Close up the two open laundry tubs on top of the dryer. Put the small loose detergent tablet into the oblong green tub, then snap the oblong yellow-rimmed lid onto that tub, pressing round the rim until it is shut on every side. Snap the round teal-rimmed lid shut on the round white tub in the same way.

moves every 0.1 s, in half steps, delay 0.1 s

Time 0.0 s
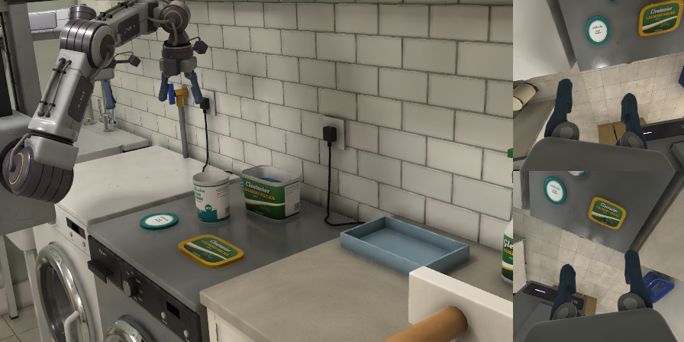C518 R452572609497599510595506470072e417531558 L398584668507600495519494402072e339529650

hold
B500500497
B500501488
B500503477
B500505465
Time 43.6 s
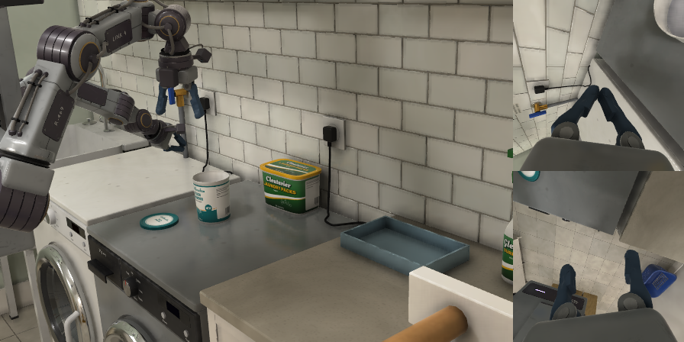C518 R455572573497599510593506465072e417531524 L439624704553559561462581456000e369559638

L473542448497542506500
L471546444497546506500
L471546444497546506500
L469546443497546506500
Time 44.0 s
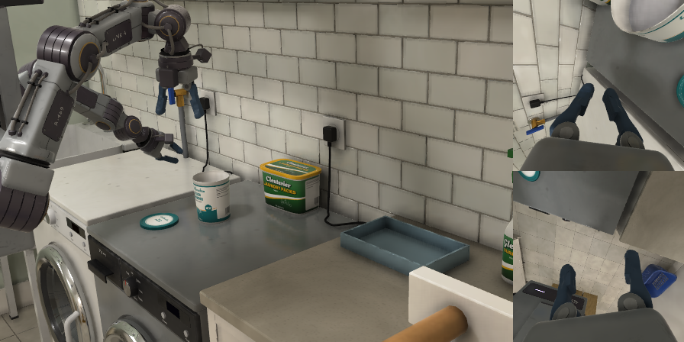C518 R455572573497599510593506465072e417531524 L435630696563561548451579464019e363557641

L469546443497546506500
L470546441497548506500
L470546441495548505500
L470546441495548505500
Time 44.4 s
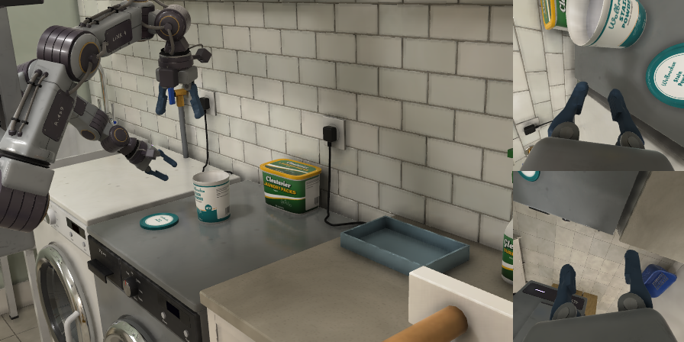C518 R455572573497599510593506465072e417531524 L430638686571564529440577478030e358559644

L470550441497546508500
L473554444497546506500
L484572455497538506500
L496586469497526504500
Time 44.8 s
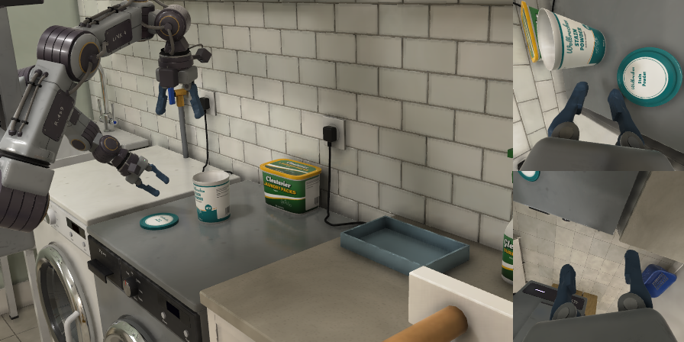C518 R455572573497599510593506465072e417531524 L424647676573567507433574495030e356563646

L504584482498514502500
L505568491
L502540498
hold
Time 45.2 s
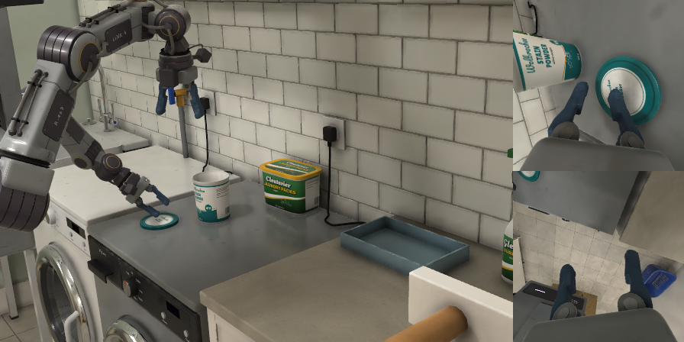C518 R455571573497599510593506465072e417531524 L424661672573569497431573502030e359575648

hold
hold
L474506480
L449506463
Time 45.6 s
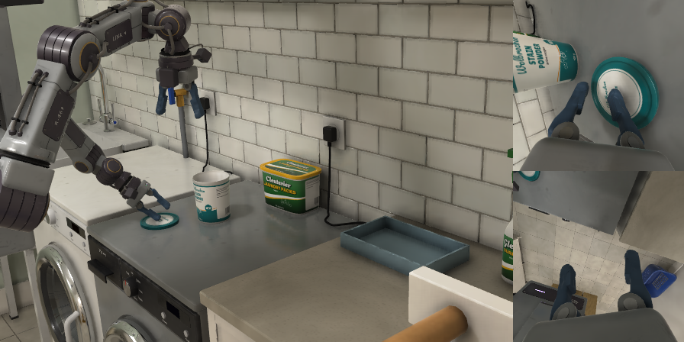C518 R455572573497599510593506465072e417531524 L425662672573568497432573502029e360576649

L428506448
L425506445
L427506446
L427506446
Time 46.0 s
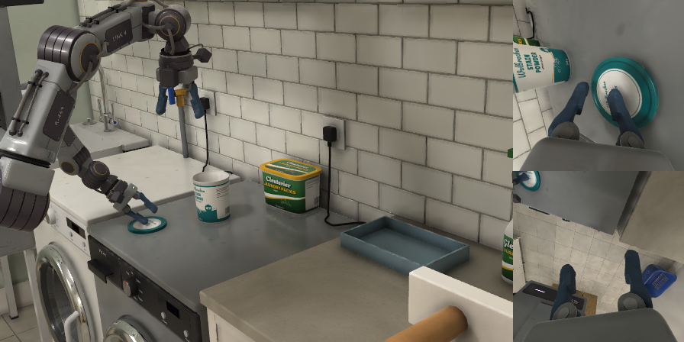C518 R455572573497599510593506465072e417531524 L415662665573568498432573502029e355571649

L425506445
L425506445
L427506446
L430506448e475496505
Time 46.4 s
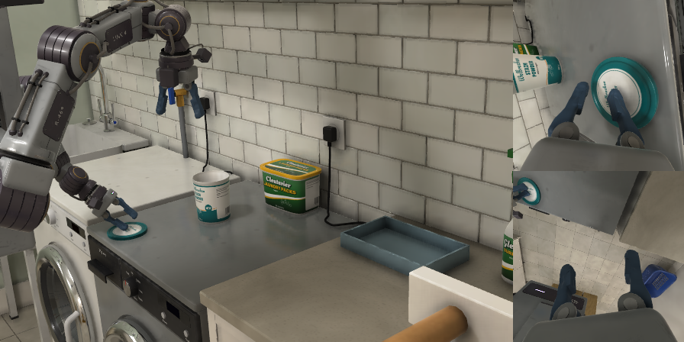C518 R455571573497599510593506465072e417531524 L402662656573568498432573502029e349568650

L451506463e483500504
L472502480500500500500e490502503
L479480489502492488500e469502506
L473460488504484474500
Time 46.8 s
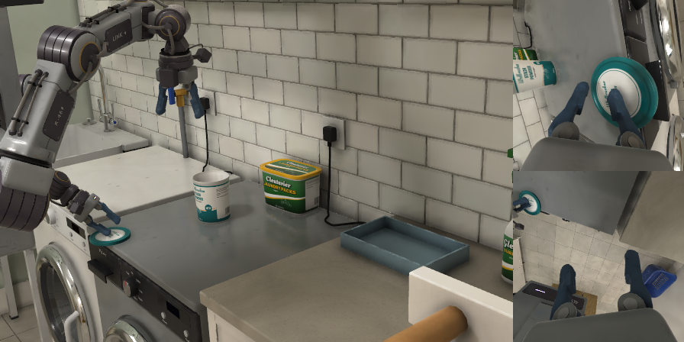C518 R455571573497599510593506465072e417531524 L394662650573568498432573502029e346567651

L456458484505480464500
L444474480506478458500
L435488477508478459500
L429494476508476459500e348604487
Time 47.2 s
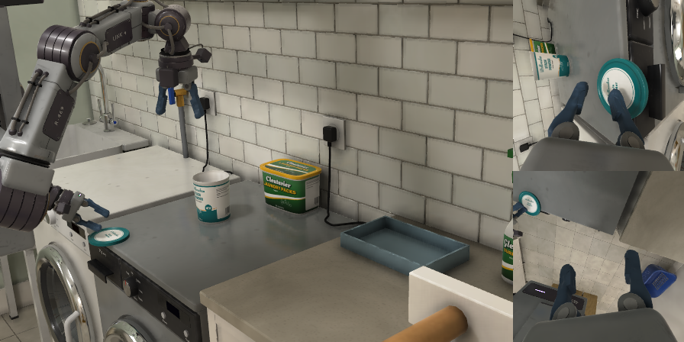C518 R455571573497599510593506465072e418531524 L387656647584554508446584498030e333572653

L427494476508476459500e330602456
L428496478510476457500
L442512484510476459500e317610380
L459534492510476459500
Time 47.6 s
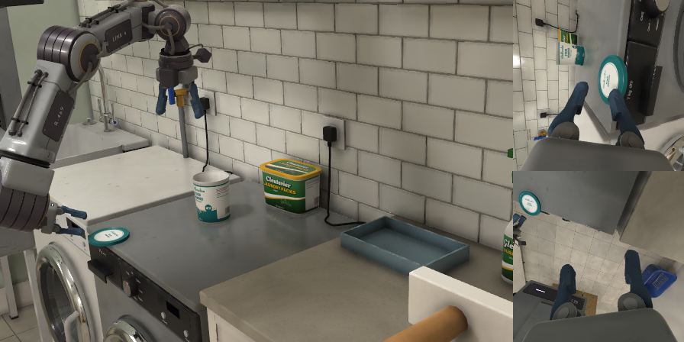C518 R455571573497599510593506465072e417531524 L375656643592531522469595497030e305589647

L484556496505478460500
L506568499505482462500
L531556506502488472500
L548532517500492484500
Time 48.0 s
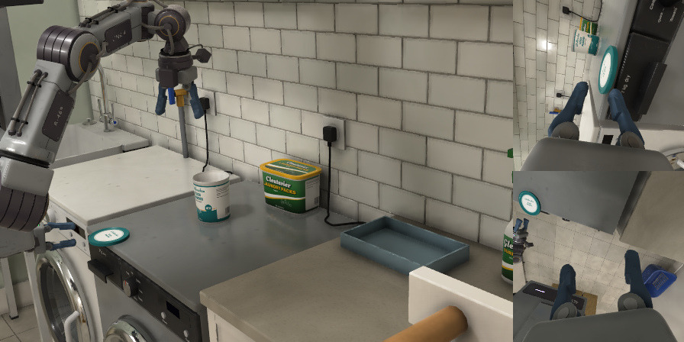C518 R455572573497599510593506465072e417531524 L370664642593507537493600500030e285612622

L559512524
L559502526
L542500518500500502500
L521500509
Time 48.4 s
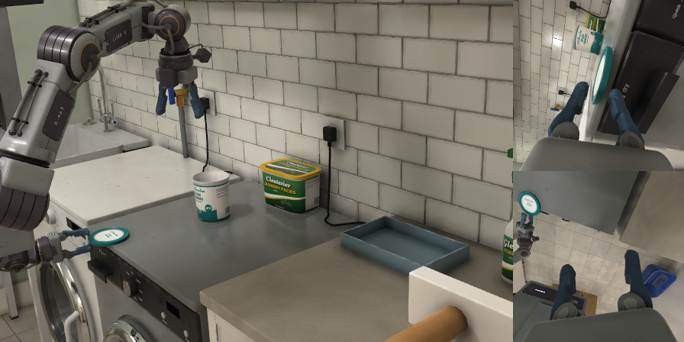C518 R455571573497599510593506465072e417531524 L379668645592499540501600500030e290624618

hold
hold
hold
L500500500500500500470
hold
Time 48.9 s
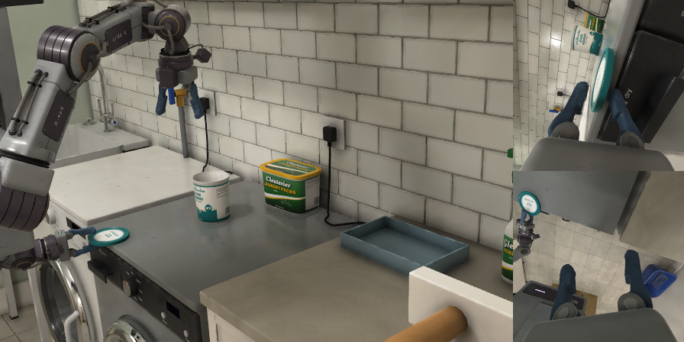C518 R455572573497599510593506465072e417531524 L382668647592500540500600500030e291625618

hold
hold
hold
hold
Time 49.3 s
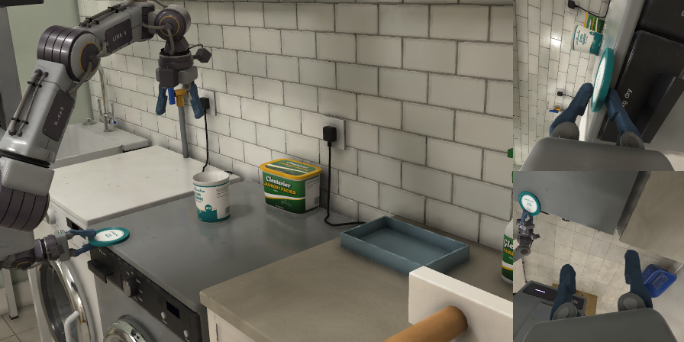C518 R455572573497599510593506465072e417531524 L382668647592500540500600500013e291625618

hold
L500500500
hold
hold
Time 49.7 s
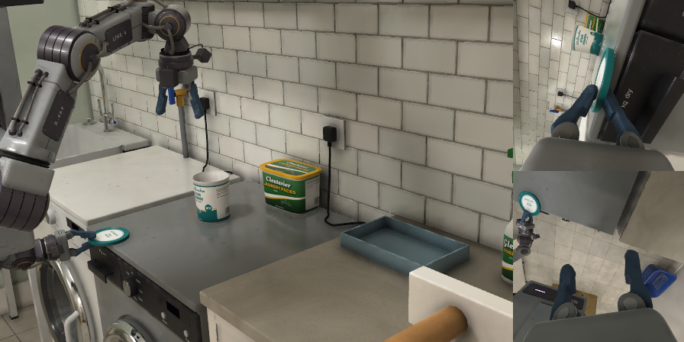C518 R455572573497599510593506465072e417531524 L382668647592499540501600500004e291625618

L515476510
L531450522
L559436542
L577434557
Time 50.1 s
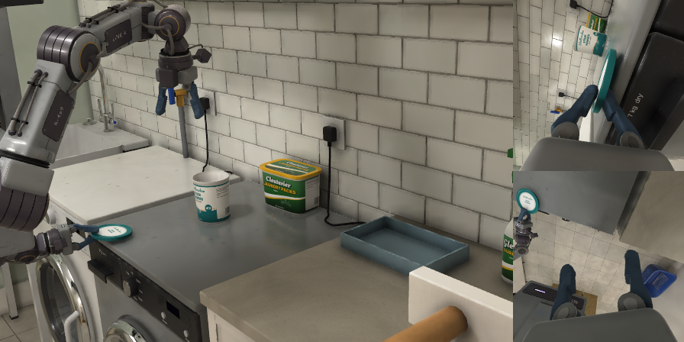C518 R455572573497599510593506465072e417531524 L385663649592500540500600500003e291623621

L581424558
L570408550
L551390539
L536380529
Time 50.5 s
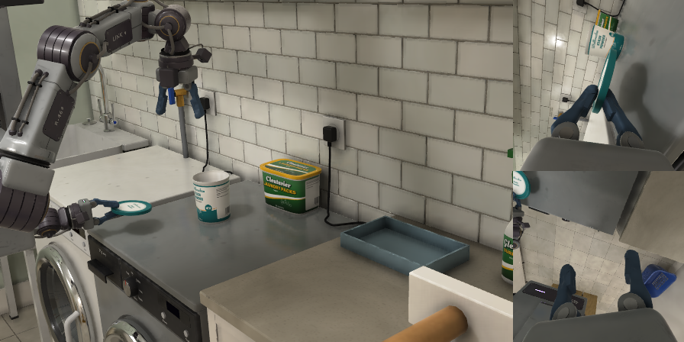C518 R455571573497599510593506465072e417531524 L398648659592500540500600500003e296620629

L529376522
L526380518500500500500
L519416511
L510458503
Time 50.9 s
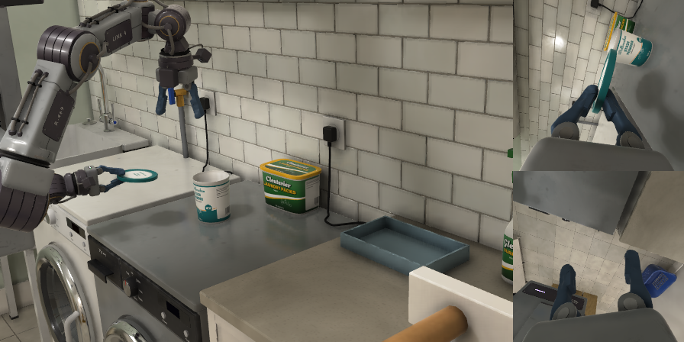C518 R455572573497599510593506465072e417531524 L403627663592501540499600500003e298606639

hold
hold
hold
L511462506500502500500
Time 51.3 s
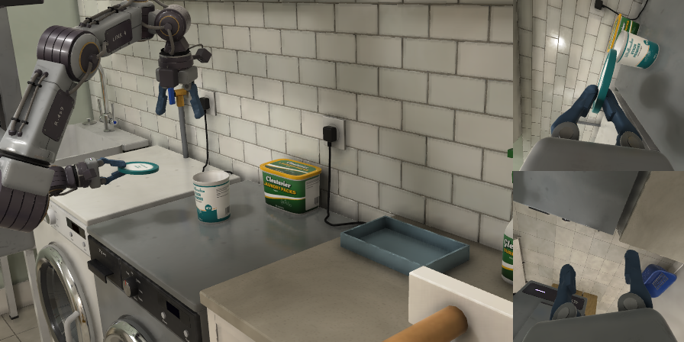C518 R455572573497599510593506465072e417531524 L404624663592500540500600500003e298602641

L525422506500506498500e513444522
L537392507501508496500e506454515
L544386506501508496500
L549390509503510494500
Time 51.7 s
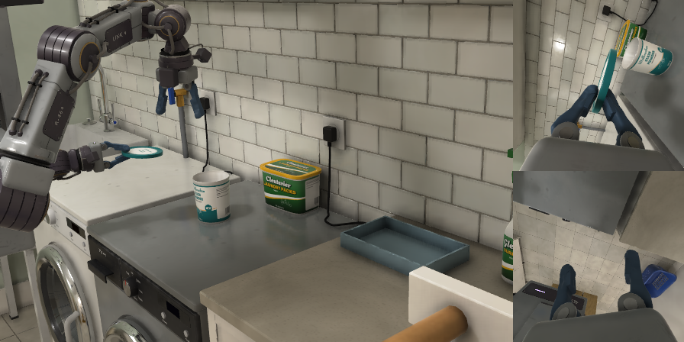C518 R455572573497599510593506465072e417531524 L409611664593499537501600500003e300595644

L561398514503510492500
L574444520503512492500
L582498521503514492500
L577554515503514492500
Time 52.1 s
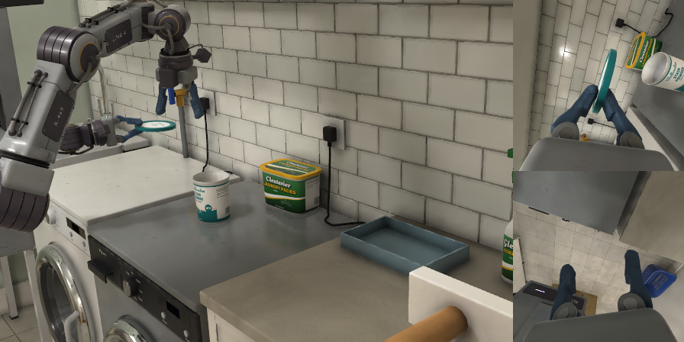C518 R455572573497599510593506465072e417531524 L420597667595495531505600501003e307584648

L565590509503512492500
L552610505501510494500
L544614506501508494500
L545606508
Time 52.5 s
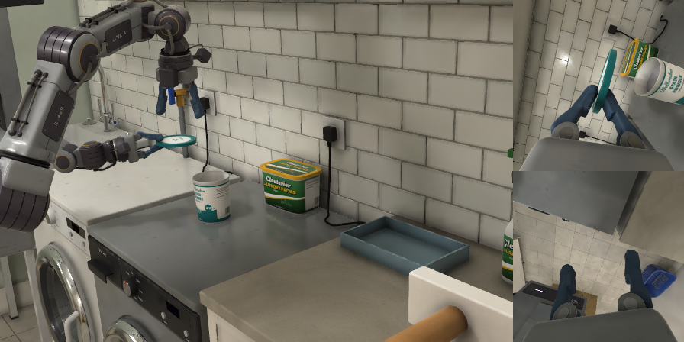C518 R455572573497599510593506465072e417531524 L431611669597491523509600501003e331578654

L547594509
L553582511500502498500
L553570511
L539548509
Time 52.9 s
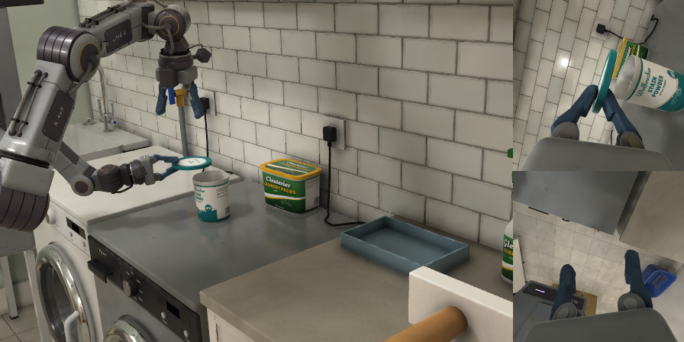C518 R455572573497599510593506465072e417531524 L441627671597489521511599501003e348590653

hold
hold
hold
hold
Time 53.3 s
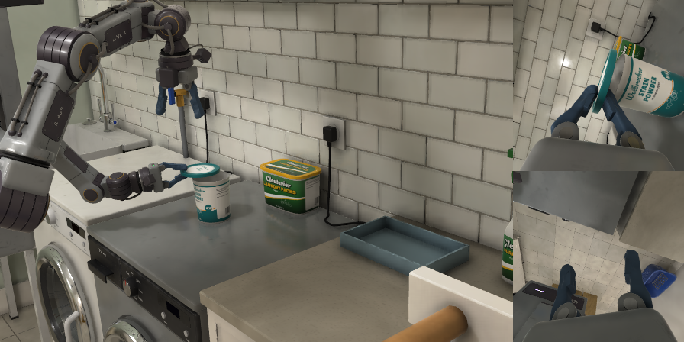C518 R455572573497599510593506465072e417531524 L444632672597489521511599501003e354596650

L500508502
L498518502502498500500
L498524502
L498524500
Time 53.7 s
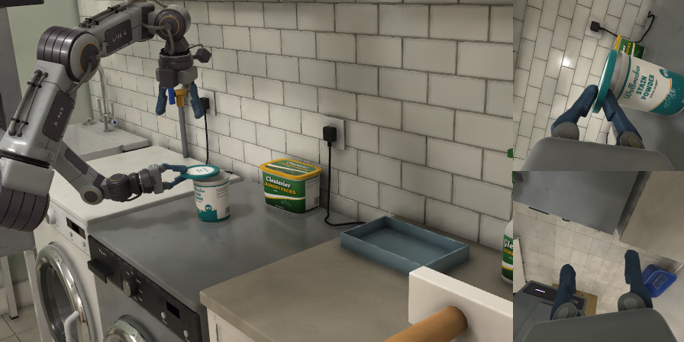C518 R455572573497599510593506465072e417531524 L444633672597489521511599502003e354597650

hold
hold
hold
L500500500500500500536
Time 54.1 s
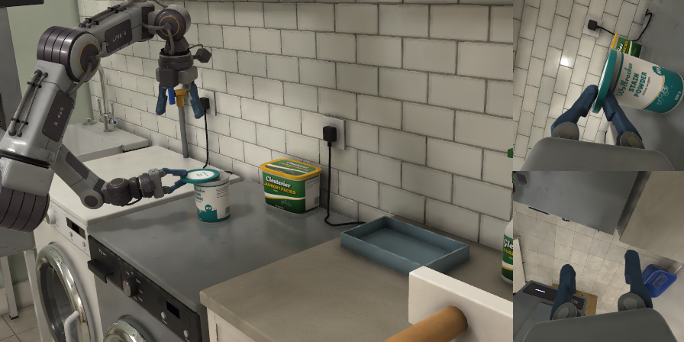C518 R455572573497599510593506465072e417531524 L444636672597489522511599502003e355600649

hold
hold
hold
hold
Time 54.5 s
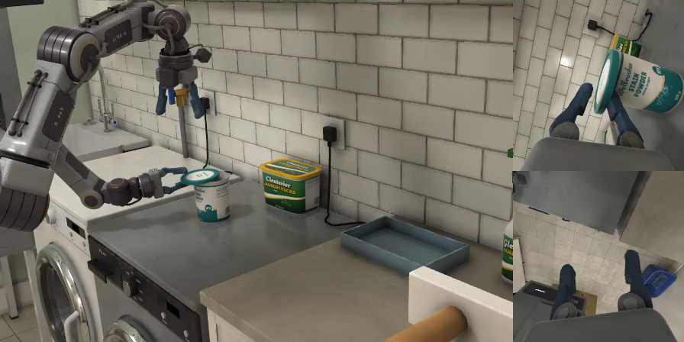C518 R455572573497599510593506465072e417531524 L444636672597489522511599502022e355600649

hold
hold
hold
L494500499
L463500493
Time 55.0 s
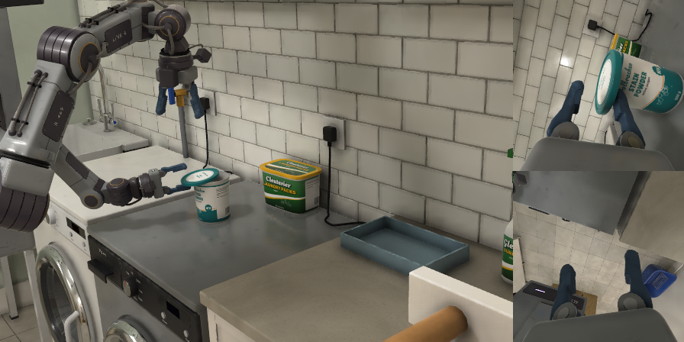C518 R455572573497599510593506465072e417531524 L444636672597489522511599502042e355600649

L431500486500500498500
L435502487
L465500493500500500500
L496496499498500512500
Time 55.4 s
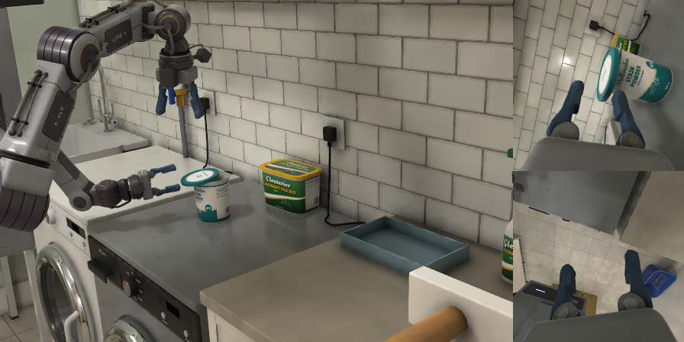C518 R455572573497599510593506465072e417531524 L435636670597489522511599502042e349598651

L508494501495500524500
L508494501493500533500
L508494501491498535500
L510492501491498537500
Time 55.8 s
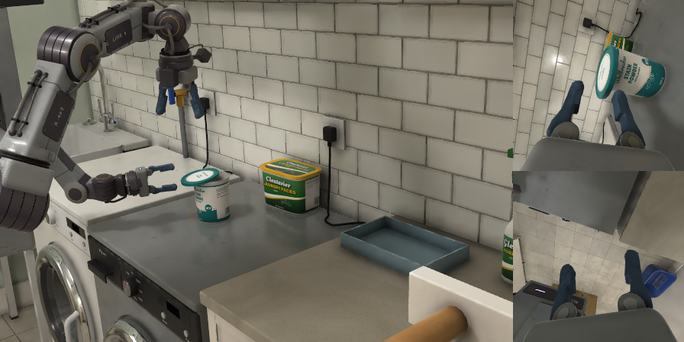C518 R455572573497599510593506465072e417531524 L435635670597500522500600500042e347591653

L510492501491498537500
L508492501493498537500e484436498
L506492501493498535500e486446496
L504494503494500525500
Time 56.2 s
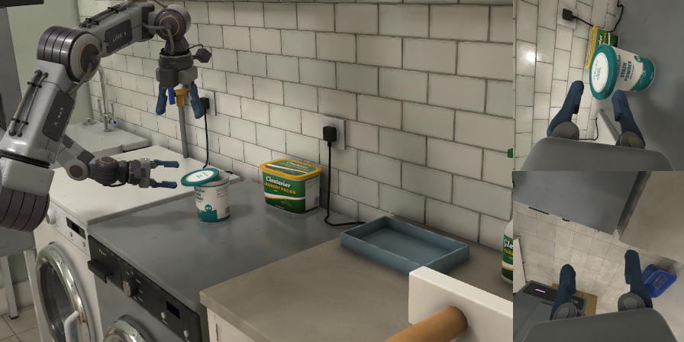C518 R455572573497599510593506465072e417531524 L437634670595522523478597495042e344579653

L504496503
L514498504
L525496506
L535494507
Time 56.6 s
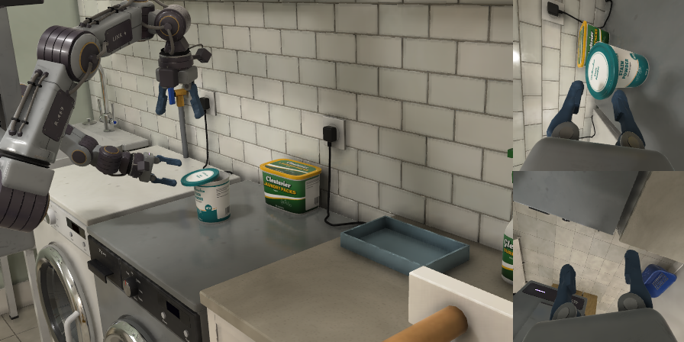C518 R455572573497599510593506465072e417531524 L438633671592533522468594492042e343574653

L537494507
L529496506
L522498503
L512500502
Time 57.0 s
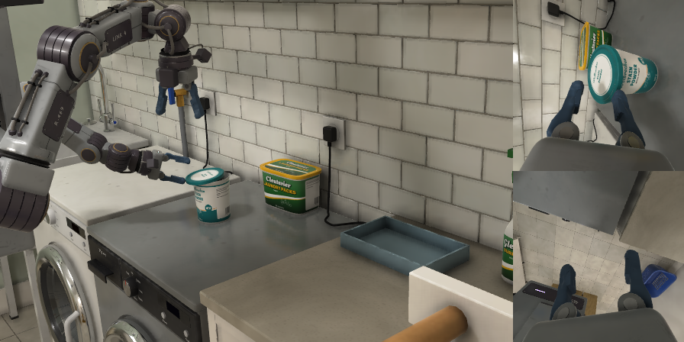C518 R455572573497599510593506465072e417531524 L444632672592533522468594492042e348574652

hold
hold
hold
L504500501
L508500501
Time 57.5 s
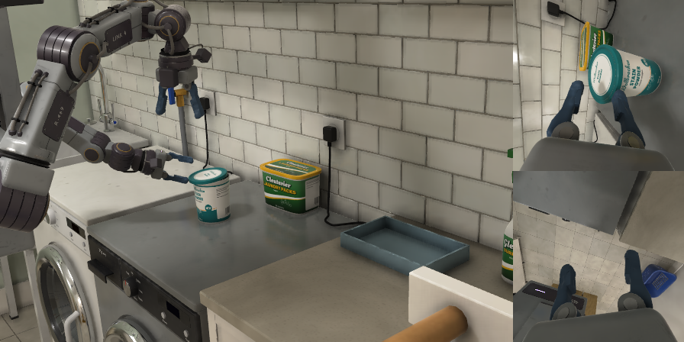C518 R455572573497599510593506465072e417531524 L446632672592533522468594492042e350575652

L510500501
L510500501
hold
L504500503
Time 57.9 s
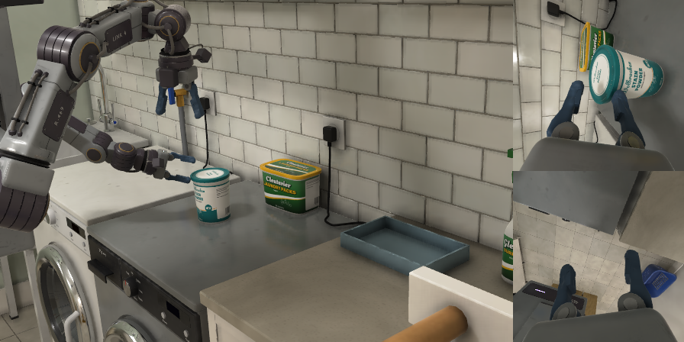C518 R455572573497599510593506465072e417531524 L447632672592533522468594492042e351575651

hold
L500500500
L494500499
L488500496
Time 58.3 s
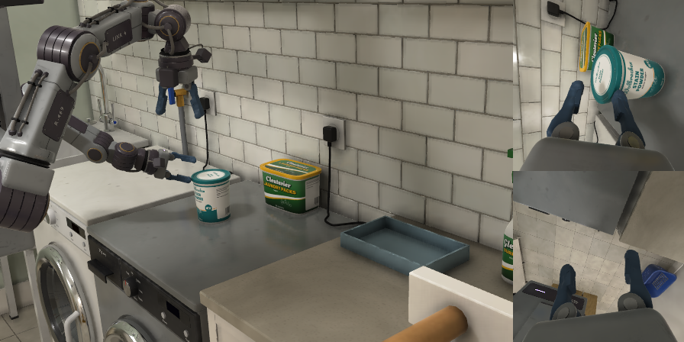C518 R455572573497599510593506465072e417531524 L448632673592533522468594492042e351575651

hold
hold
hold
hold
L496468499499498510460
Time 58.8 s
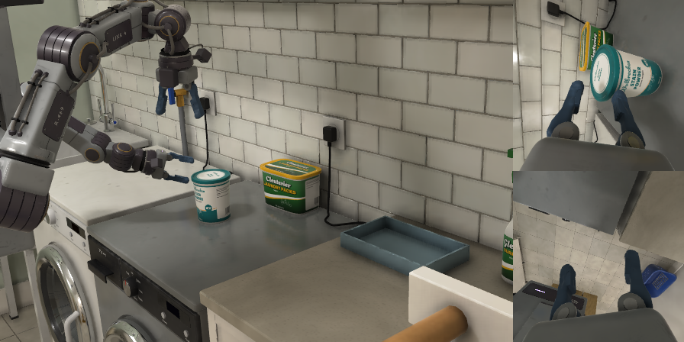C518 R455572573497599510593506465072e417531524 L446632672592533522468594492042e350575652

L500442500495496520460
L527456508492496529460
L560498516491494537462
L582532517491494537500
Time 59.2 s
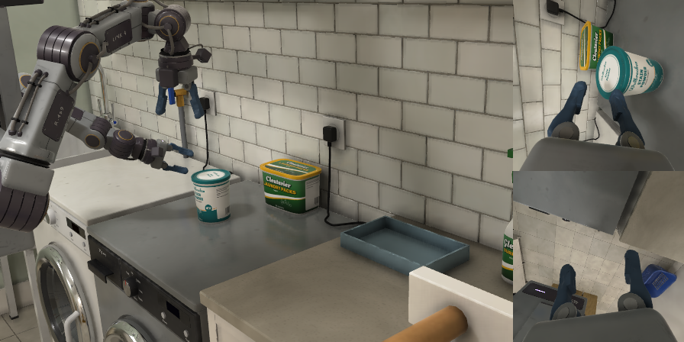C518 R455572573497599510593506465072e417531524 L447626673588542523459591490031e350568650

L581542515491494535500
L553542509493494523500
L526538504
L506536501
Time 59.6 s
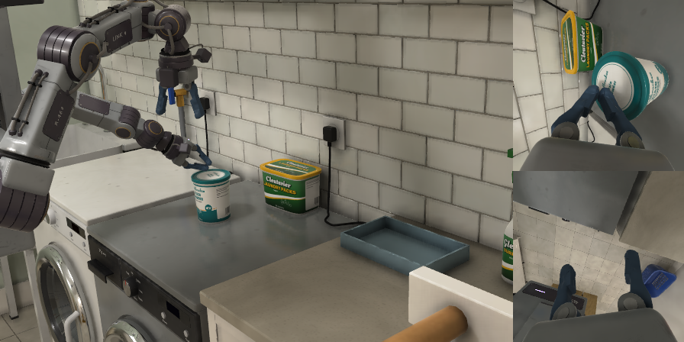C518 R455571573498599510593506465072e417531524 L460632676577560522442580484000e367570643

L500534500
L500524500
L498524498
hold
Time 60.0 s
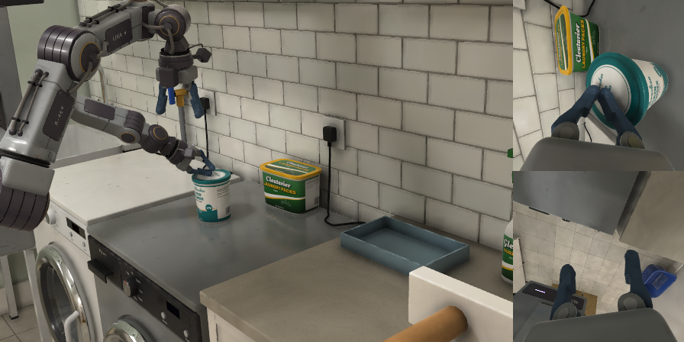C518 R455571573497599510593506465072e417531524 L461635676576560523442580483000e369573643

hold
L498498498
L502476500
L516470502
L531474506
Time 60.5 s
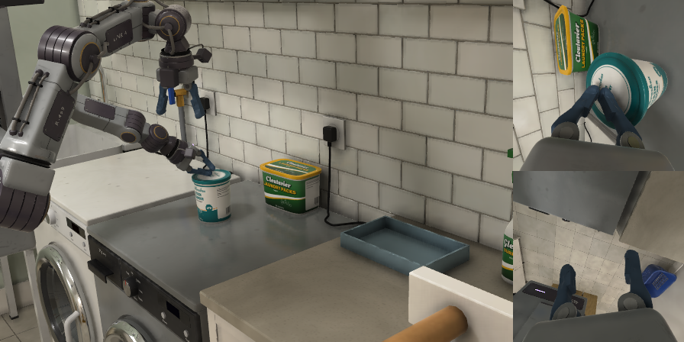C518 R455572573497599510593506465072e417531524 L461635676576561523441579482000e369572643

L537494507
L531512506
L518532504
L506546503
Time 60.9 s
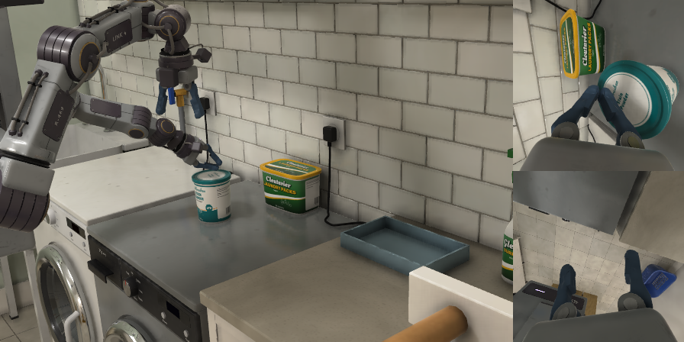C518 R455571573497599510593506465072e417531524 L467632677576561523441579482000e374574640

L500538500
L498522500
L498500498
L494478501
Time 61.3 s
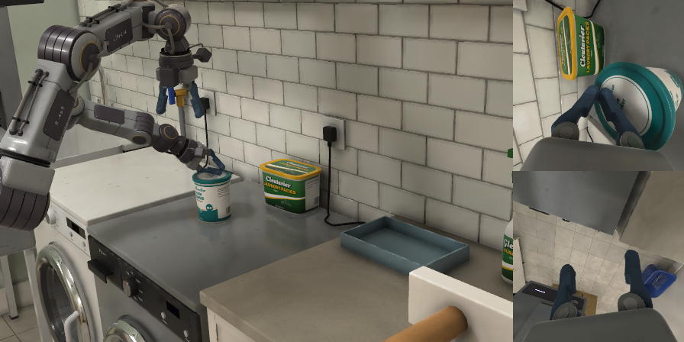C518 R456571573497599510593506465072e417531524 L468635677577560523442580483000e375578639

L478470515
L457472530
L446494539
L449512533
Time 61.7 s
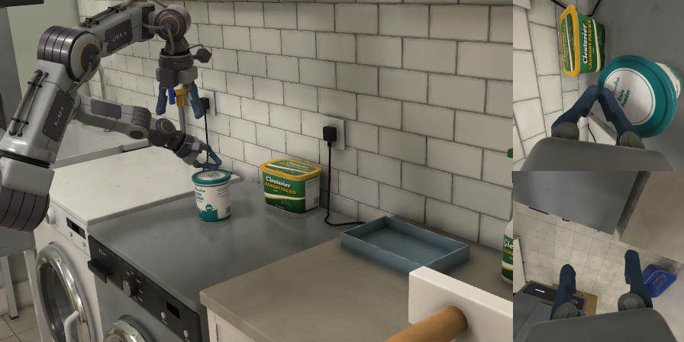C518 R455572573497599510593506465072e417531524 L464632680576561523441579482000e372574641

L467534520
L483546508
L494538501
L496522499
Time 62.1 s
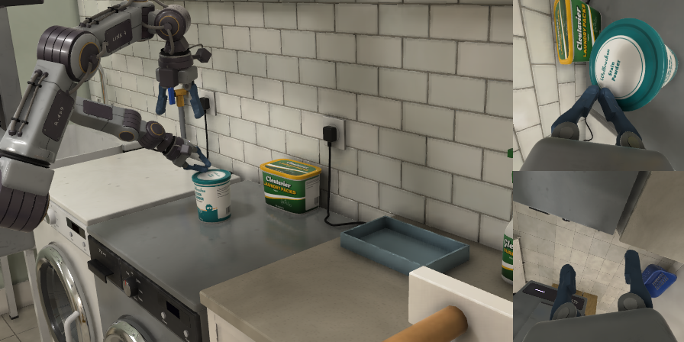C518 R455571573497599510593506465072e417531524 L458635684576561523442580483000e368575644

L498500500
L497478495
L485470476
L472472454
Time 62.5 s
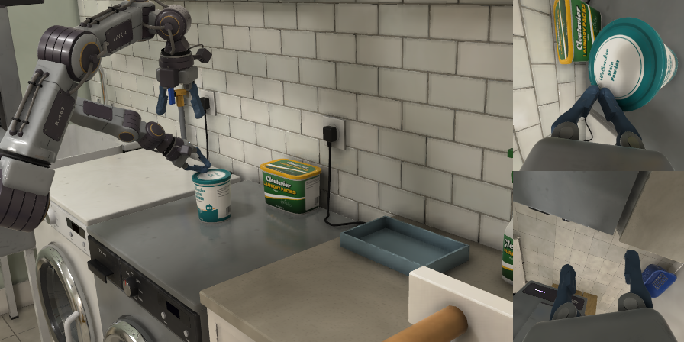C518 R456572573497599510593506465072e417531524 L457635684576561523441579483000e367574644

L465492443
L469512447
L479534465
L488546484
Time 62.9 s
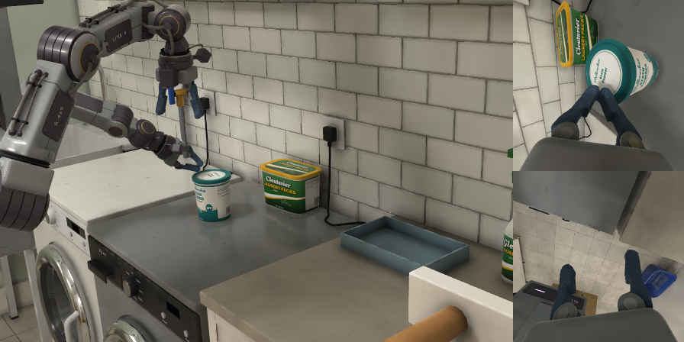C518 R455572573497599510593506465072e417531524 L452632676576561523441579483000e361567646

L495538493
L498522498
L498500498
L503478494
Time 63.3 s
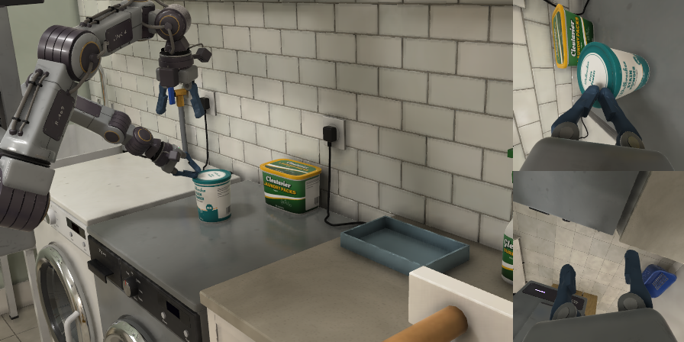C518 R456571573497599510593506465072e417531524 L451635674577560523443580483000e360568646

L525470483
L547472470
L558492463
L551512465
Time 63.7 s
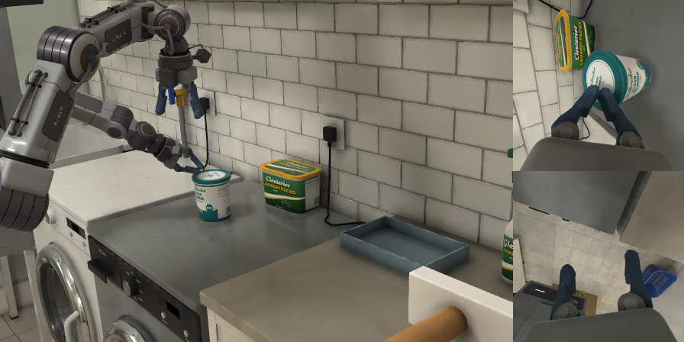C518 R455572573497599510593506465072e417531524 L455632671576561523441579483000e363566644

L531532478
L512546489
L501538496
L496520499
